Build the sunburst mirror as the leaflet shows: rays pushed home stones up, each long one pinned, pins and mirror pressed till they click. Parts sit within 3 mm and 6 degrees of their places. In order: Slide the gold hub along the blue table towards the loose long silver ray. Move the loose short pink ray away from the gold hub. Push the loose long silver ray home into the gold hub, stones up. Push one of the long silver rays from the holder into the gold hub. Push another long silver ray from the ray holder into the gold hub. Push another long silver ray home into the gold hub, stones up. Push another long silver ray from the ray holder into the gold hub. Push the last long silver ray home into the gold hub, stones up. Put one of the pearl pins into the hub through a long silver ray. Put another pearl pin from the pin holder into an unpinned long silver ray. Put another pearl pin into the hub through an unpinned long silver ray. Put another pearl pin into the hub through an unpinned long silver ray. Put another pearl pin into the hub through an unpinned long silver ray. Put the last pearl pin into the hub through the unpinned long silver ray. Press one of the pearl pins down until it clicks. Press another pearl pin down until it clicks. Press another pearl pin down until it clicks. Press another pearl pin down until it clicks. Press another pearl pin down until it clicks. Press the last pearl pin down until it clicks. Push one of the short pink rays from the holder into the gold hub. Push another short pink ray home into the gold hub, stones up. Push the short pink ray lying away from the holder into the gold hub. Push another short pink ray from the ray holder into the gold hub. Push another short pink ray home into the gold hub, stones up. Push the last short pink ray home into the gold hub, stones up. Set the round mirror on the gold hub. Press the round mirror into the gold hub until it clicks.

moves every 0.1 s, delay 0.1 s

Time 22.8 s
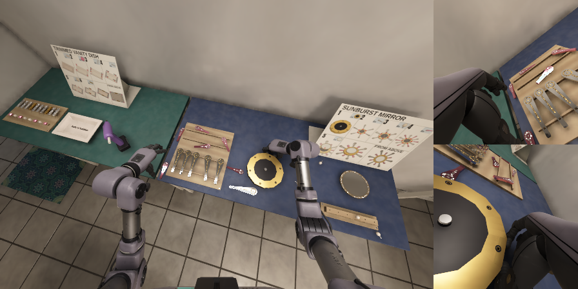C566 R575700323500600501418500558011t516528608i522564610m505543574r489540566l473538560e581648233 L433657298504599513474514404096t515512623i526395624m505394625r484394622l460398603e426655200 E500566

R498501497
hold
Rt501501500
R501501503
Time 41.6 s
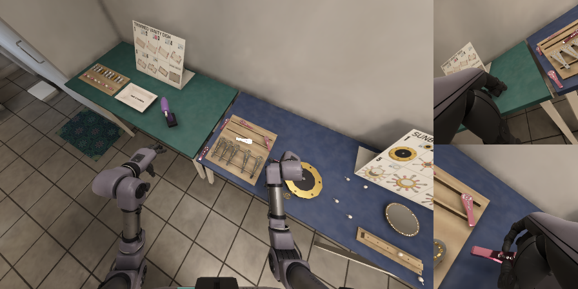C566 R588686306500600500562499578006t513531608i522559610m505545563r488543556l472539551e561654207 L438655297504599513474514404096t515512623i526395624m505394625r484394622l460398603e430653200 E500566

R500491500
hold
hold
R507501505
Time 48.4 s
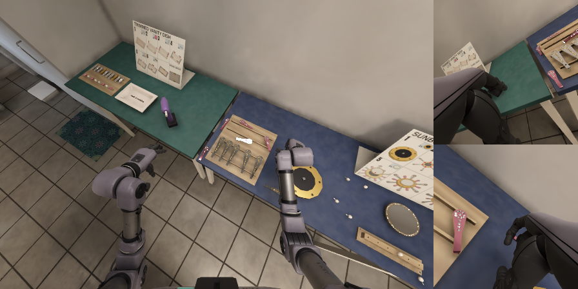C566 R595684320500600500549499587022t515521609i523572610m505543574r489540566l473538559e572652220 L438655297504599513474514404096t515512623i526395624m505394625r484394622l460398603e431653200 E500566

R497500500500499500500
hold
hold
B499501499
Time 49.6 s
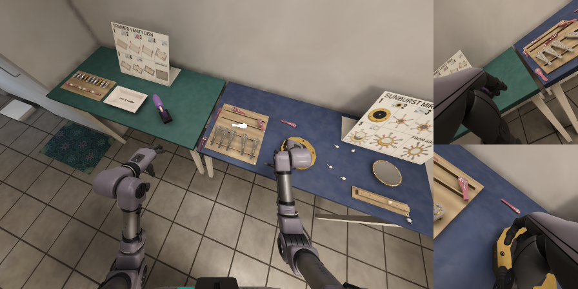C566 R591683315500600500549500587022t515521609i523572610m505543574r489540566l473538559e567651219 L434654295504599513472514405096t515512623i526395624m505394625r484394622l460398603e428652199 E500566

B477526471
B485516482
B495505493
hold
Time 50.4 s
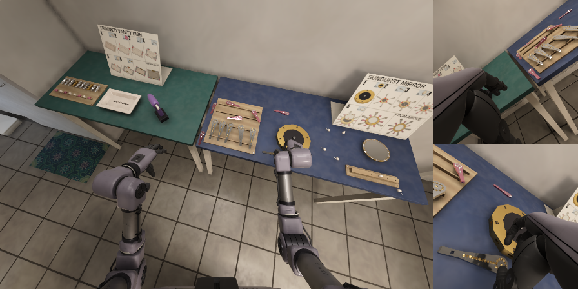C566 R591681321500600500549500587022t515521609i523572610m505543574r489540566l473538559e566649220 L435652300504599513473514405096t515512623i526395624m505394625r484394622l460398603e427650203 E500566

R498509503t500501500i500499500
R495518505t500503499
R493525507500499500500t501506499i500495499m500500498r500500498l500500499
R494527507t500501500i500499500m500500501r500499500l500500501
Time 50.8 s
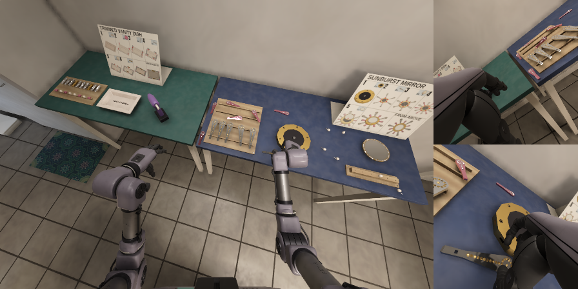C566 R590687322500600500549500587019t516523608i523571609m505543574r489540566l473538559e565649221 L435652300504599513473514405096t515512623i526395624m505394625r484394622l460398603e427650203 E500566

R497523504m500500501
R499518501r500500501l500500501
R500510500
Rt500499500
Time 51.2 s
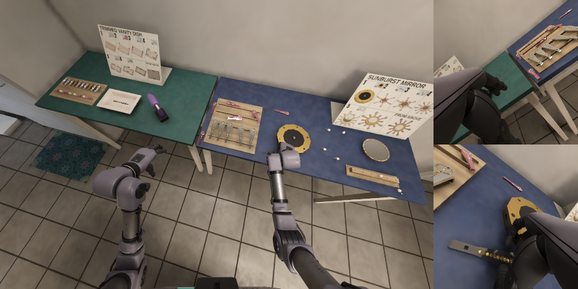C566 R589696324500600500548500588019t516523608i523570609m505543574r489540566l473538560e562649222 L435652300504599513473514405096t515512623i526395624m505394625r484394622l460398603e427650203 E500566

hold
hold
R500501500
R500502500
R500503500
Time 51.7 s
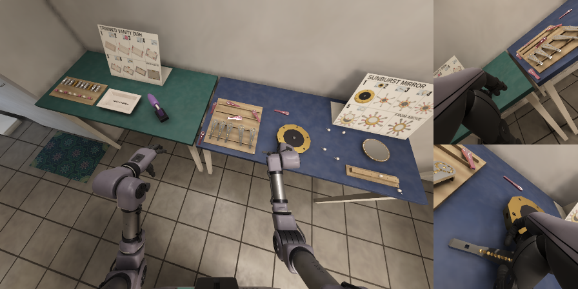C566 R589696324500600500548500588019t516522608i523570609m505543574r489540566l473538560e562649222 L435652300504599513473514405096t515512623i526395624m505394625r484394622l460398603e427650203 E500566

R500503500
R499503500
R500500500
hold
hold
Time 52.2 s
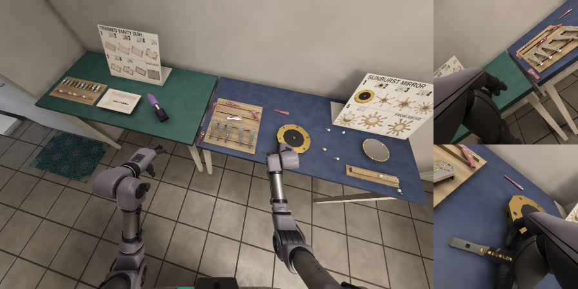C566 R588697324500600500548500588019t516522608i523570609m505543574r489540566l473538560e562649222 L435652300504599513473514405096t515512623i526395624m505394625r484394622l460398603e427650203 E500566

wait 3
Rt500502500i500499500
Rt500505500i500496500
Ri500495500
Ri500495500
Ri500495500
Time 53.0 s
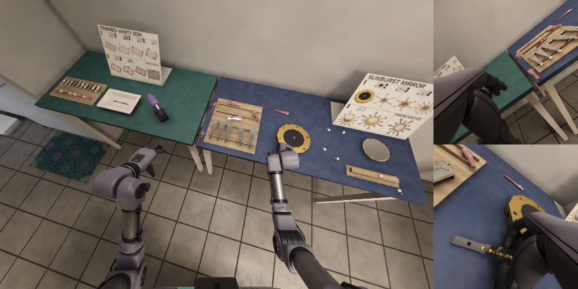C566 R589697324500600500548500588013t516526608i523566609m505543574r489540566l473538560e562649222 L435652300504599513473514405096t515512623i526395624m505394625r484394622l460398603e427650203 E500566

Rt500498500i500500501
Rt501503498i500495497m500500499r500500499l500500499
Rt501511495i499490494m500500497r500500497l500500497
Rt502517493i499485491
Ri499486492m500500497r500500497l500500497
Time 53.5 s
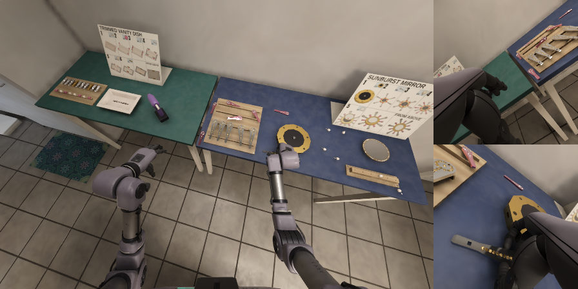C566 R589697324500600500548500588011t516527608i522563609m505544573r489540565l473538559e562649222 L435652300504599513473514405096t515512623i526395624m505394625r484394622l460398603e427650203 E500566

Rt503518493i499483491m500500497r500500497l500500498
Rm500500497r500500497l500500498
Rm500500497r500500497l500500498
R500499500m500500497r500501497l500500498
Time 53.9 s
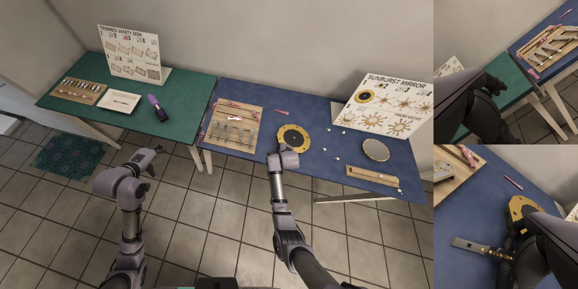C566 R589697324500600500548500588011t515527608i522563609m505544569r489540561l473538556e562649222 L435652300504599513473514405096t515512623i526395624m505394625r484394622l460398603e427650203 E500566

R500494500
R500488500m500500497r500501497l500501498
R500481500
R500475500
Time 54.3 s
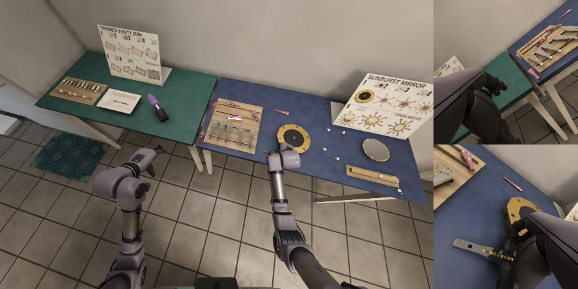C566 R589694324500600500548500588010t513528608i522562609m505544566r488541558l473538553e562649222 L435652300504599513473514405096t515512623i526395624m505394625r484394622l460398603e427650203 E500566

R500473500m500501498r500501499l500501499
R501474500
R506480499500503501500
R515488496500507501500
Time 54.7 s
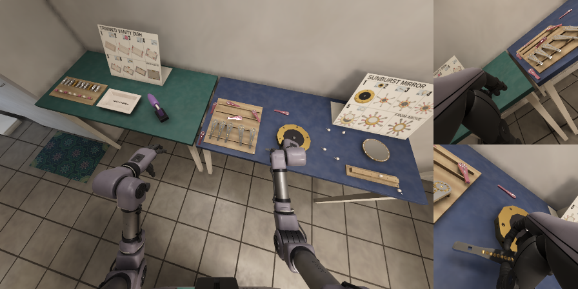C566 R589683324500600500548500588010t513528609i522562609m505544563r488542556l472539552e563649223 L435652300504599513473514405096t515512623i526395624m505394625r484394622l460398603e427650203 E500566

R529496491500513500500
R541501487500518500500
R550504485500521500500
R553505484500523501500
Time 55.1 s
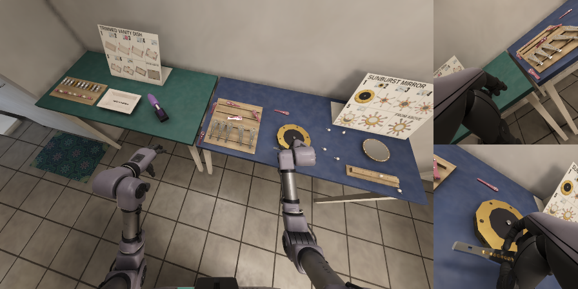C566 R601681320499600500564500577010t513528609i522562609m505545563r488542556l472539552e572648222 L435652300504599513473514405096t515512623i526395624m505394625r484394622l460398603e427650203 E500566

R554505483500524501500t506518492r500501500l500501499
R554504484500524500500
R552504484500524500500
R547503486501521500500
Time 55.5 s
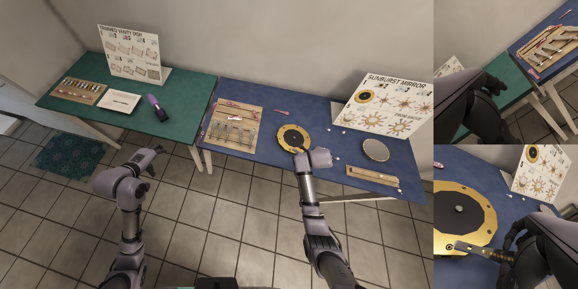C566 R624683313498600501587501550010t514528609i522562609m505545563r488543556l472540551e588643219 L435652300504599513473514405096t515512623i526395624m505394625r484394622l460398603e427650203 E500566

R536503489500516499500
R522502493500510499500
R509501498
R502500499500501500500
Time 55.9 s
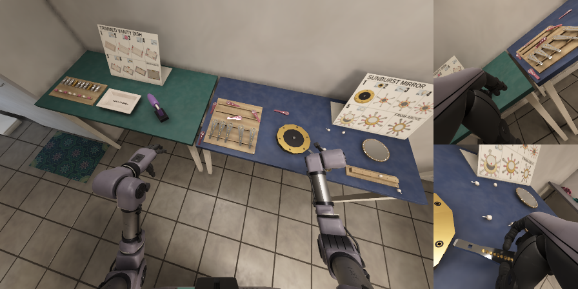C566 R640684308498600502596501527011t514528609i522562609m505545563r488543556l472540551e596639219 L435652300504599513473514405096t515512623i526395624m505394625r484394622l460398603e427650203 E500566

R500500500
hold
hold
R499504501501499501500
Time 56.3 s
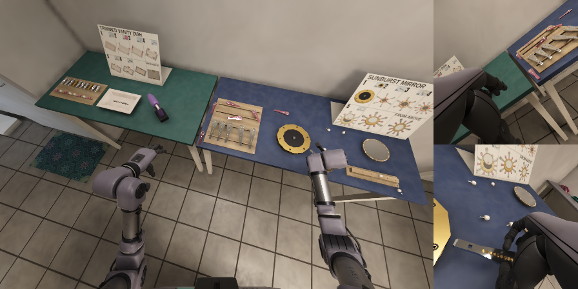C566 R641684307498600502597501526011t514528609i522562609m505545563r488543556l472540551e597639220 L435652300504599513473514405096t515512623i526395624m505394625r484394622l460398603e427650203 E500566

R499510501502497503500
R499516501503496504500
R500518502504496504500
R500517502503497503500
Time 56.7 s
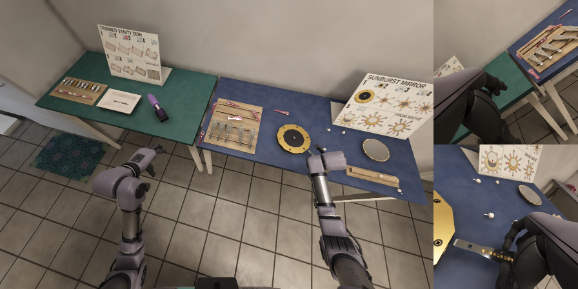C566 R640688308495600505595504530011t514528609i522562609m505545563r488543556l472540551e597639218 L435652300504599513473514405096t515512623i526395624m505394625r484394622l460398603e427650203 E500566

R500513501
R499507500t506519490i499484491
R499502500
hold
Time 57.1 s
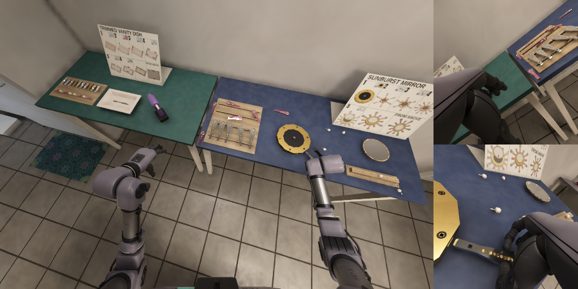C566 R640694309492599507594505532011t515528609i522562609m505545563r488543556l472540551e596640218 L435652300504599513473514405096t515512623i526395624m505394625r484394622l460398603e427650203 E500566

hold
R499500501501498499500
R499500501501497498500
R499500500501498499500
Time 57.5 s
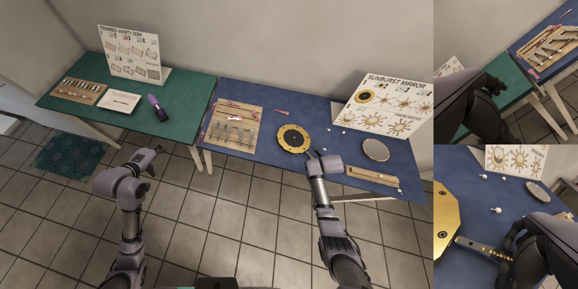C566 R640694309492599508594504533011t516528609i522562610m505545563r488543556l472540551e596640217 L435652300504599513473514405096t515512623i526395624m505394625r484394622l460398603e427650203 E500566

R500500501
hold
hold
hold
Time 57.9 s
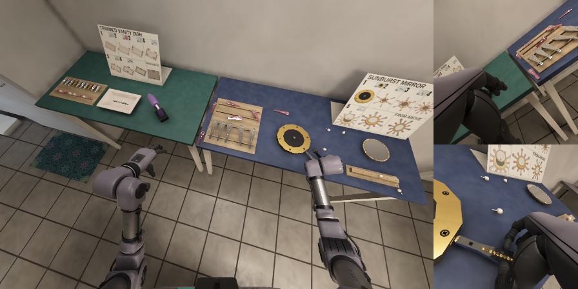C566 R640694309493599509594503535011t516528609i522562610m505545563r488543556l472540551e596640217 L435652300504599513473514405096t515512623i526395624m505394625r484394622l460398603e427650203 E500566

R499500501
Rt504518491
R499500502500500499500
R499499502
R498499503
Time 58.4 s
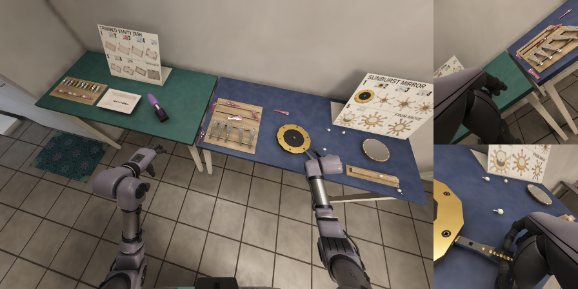C566 R639694310494599509594503535011t516528609i522562610m505545563r488543556l472540551e595640217 L435652300504599513473514405096t515512623i526395624m505394625r484394622l460398603e427650203 E500566

R498500503
R498500504
R497500504
R497500505
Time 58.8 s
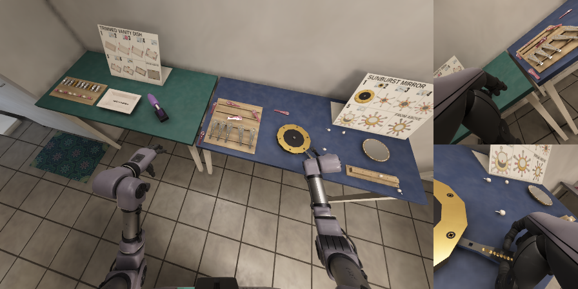C566 R639694311494599509594503535010t515528609i522562610m505545563r488543556l472540551e594641219 L435652300504599513473514405096t515512623i526395624m505394625r484394622l460398603e427650203 E500566

R497500505
R497499505
R497500504
R497500504
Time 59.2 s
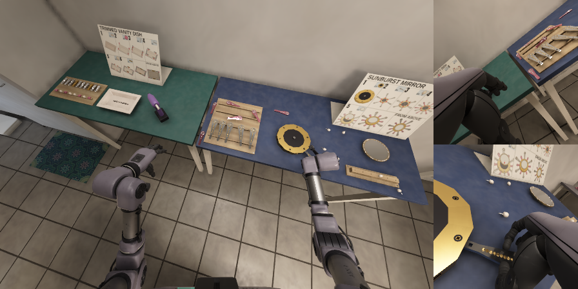C566 R637694313494599509594502535010t515528609i522562610m505545563r488543556l472540551e593641221 L435652300504599513473514405096t515512623i526395624m505394625r484394622l460398603e427650203 E500566

R497500505
R497500505
R497500505
R497500504
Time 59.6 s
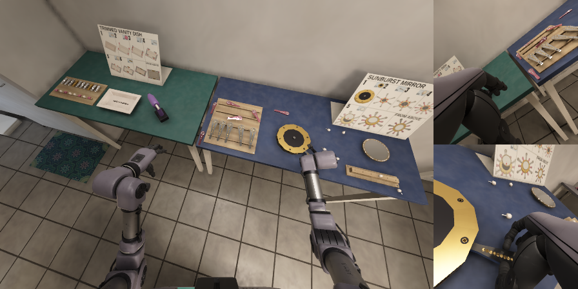C566 R636694315494599509594502535010t515528609i522562610m505545563r488543556l472540551e591641223 L435652300504599513473514405096t515512623i526395624m505394625r484394622l460398603e427650203 E500566

R497500505
R497500505
R500500500
hold
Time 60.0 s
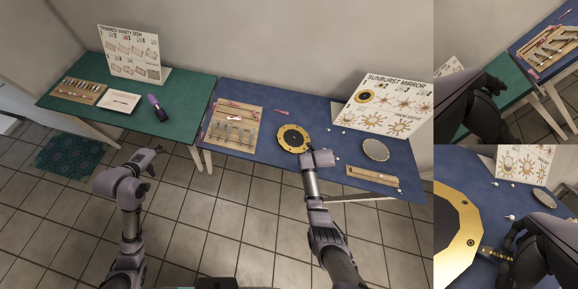C566 R635694317494599509594503535010t516528609i522562610m505545563r488543556l472540551e590641225 L435652300504599513473514405096t515512623i526395624m505394625r484394622l460398603e427650203 E500566

hold
hold
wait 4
R499500501
R498500503
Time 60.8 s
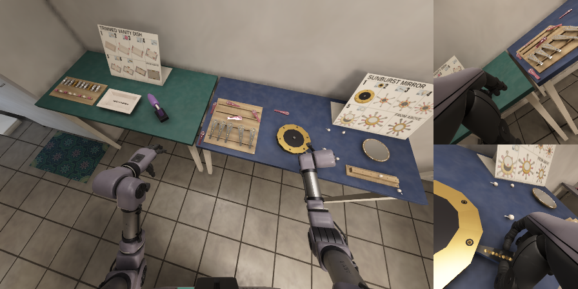C566 R635694316494599509594502535010t516528608i522562610m505545563r488543556l472540551e590641224 L435652300504599513473514405096t515512623i526395624m505394625r484394622l460398603e427650203 E500566

R498500503
R498500502
hold
hold
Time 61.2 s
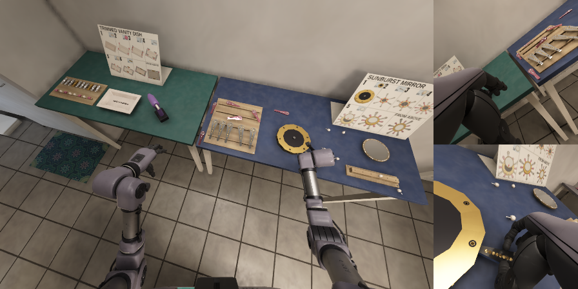C566 R634694317494599509594502535010t516529608i522562610m505545563r488543556l472540551e589642225 L435652300504599513473514405096t515512623i526395624m505394625r484394622l460398603e427650203 E500566

Rt502514494i499487492
Rt501505498i500495497
Rt500499500i500501500
hold
Rt500498500
Rt500497500i500504500m500499502r500499502l500499502
Rt500495500i501507500m500499506r500498506l501498505
